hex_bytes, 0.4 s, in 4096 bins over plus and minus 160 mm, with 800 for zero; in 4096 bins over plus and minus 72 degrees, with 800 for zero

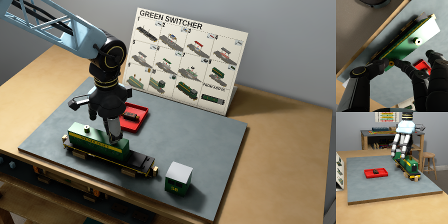R -129 728 724, 1 100 0, -39 0 92, 10, tips 0 -19 175, 30 94 177, 0 14 178, -30 95 176. Camera 857, 3 66 75, 100 -5 0

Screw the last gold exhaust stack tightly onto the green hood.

7F5805801803800C87FFF800800800800800800800800800800800800
